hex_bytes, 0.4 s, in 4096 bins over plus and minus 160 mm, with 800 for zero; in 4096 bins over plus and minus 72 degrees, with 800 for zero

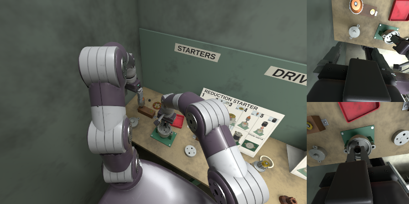R 74 669 397, 0 100 1, 87 1 -50, 19. L -116 515 486, 0 100 0, 88 0 -48, 94. Base. Camera 794, 0 75 66, 100 0 0

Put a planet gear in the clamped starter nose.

803815801800800800FFF7F480C7F4800800800000800800800
